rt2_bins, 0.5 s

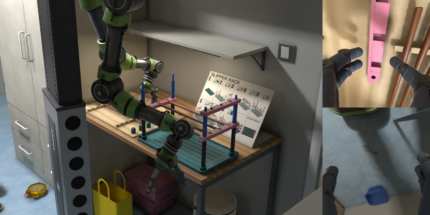R 152 -407 79, 0 0 -100, 100 0 0, 126, tips 0 -75 146, 12 74 147, -12 74 147. L 448 379 63, 8 2 -100, -96 -26 -8, 45, tips 0 32 145, 12 -30 147, -12 -31 147. Base. Camera -502 -1652 1007, 42 82 -39, 89 -45 0

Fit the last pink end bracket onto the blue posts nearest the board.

0 128 128 128 128 128 128 0 128 128 128 128 128 128 128 128 128 130 129 104 127 127 128 191 128 122 128 128 132 128 128 134 128 128 128 128
